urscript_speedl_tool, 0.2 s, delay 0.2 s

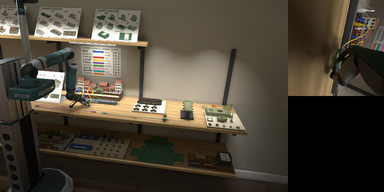R -473 814 1899, 78 60 14, -20 3 98, 1, tips 17 36 106, 18 59 107, 7 44 64. Base. Camera 822, 1 35 94, 100 -4 0

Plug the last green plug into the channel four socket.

speedl(in_tool([-0.116, -0.009, -0.019, 0.10, 0.49, 0.68]), a=5)
rq_move(255)
set_thumb([0.000, -0.010, 0.005])
set_index([0.000, 0.010, 0.005])
set_middle([0.000, 0.000, 0.000])
set_base([0.000, 0.000, 0.00])
